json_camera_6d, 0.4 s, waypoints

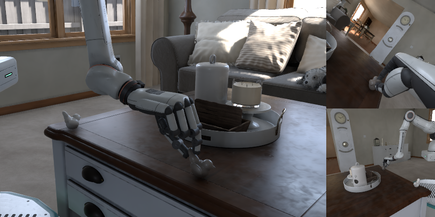R 66 101 868, 40 91 4, 79 -32 -52, 0, tips 21 53 176, 23 80 178, 9 62 94, -14 58 84, -30 58 75. Camera 407, 1 -96 -28
{"arm": {"position": [0.066, 0.101, 0.868], "rotation": [0.461, -0.241, 0.854, 0.791, -0.325, -0.519], "gripper": 0.000, "thumb": [0.021, 0.053, 0.176], "index": [0.023, 0.080, 0.178], "middle": [0.009, 0.062, 0.094], "ring": [-0.014, 0.058, 0.084], "little": [-0.030, 0.058, 0.075]}}

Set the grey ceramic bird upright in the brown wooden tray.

{"arm": {"position": [0.080, 0.050, 0.893], "rotation": [0.483, -0.237, 0.843, 0.781, -0.318, -0.537], "gripper": 0.000, "thumb": [0.024, 0.075, 0.168], "index": [0.026, 0.060, 0.170], "middle": [0.009, 0.064, 0.089], "ring": [-0.014, 0.060, 0.079], "little": [-0.030, 0.059, 0.073]}}
